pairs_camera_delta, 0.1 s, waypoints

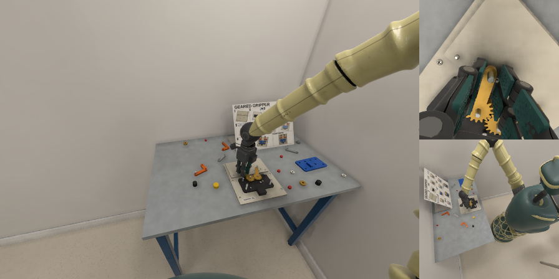R 171 160 719, -1 82 57, 79 -34 51, 22. Base. Camera 577, 0 -82 -57

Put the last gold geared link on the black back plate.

position x=-1 y=-13 z=-9 rotation rx=-0.1 ry=+0.0 rz=-0.1 grip=-1 | base forward=+0 left=+0 turn_left=+0.0
